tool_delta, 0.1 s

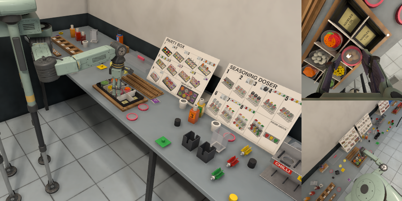R -133 759 1231, 0 100 0, -15 0 -99, 57. Base. Camera 819, 4 55 83, 100 -7 0

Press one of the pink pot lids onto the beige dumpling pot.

R499500500500500500482 B500500500
